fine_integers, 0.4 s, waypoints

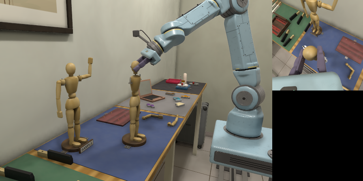R 486 310 1129, 62 45 -64, 64 -76 8, 31. Base. Camera 159 1008 1223, 40 -88 -24, -91 -42 2
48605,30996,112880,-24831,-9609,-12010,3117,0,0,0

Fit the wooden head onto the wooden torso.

48712,31047,111386,-24939,-9747,-12018,0,0,20,0
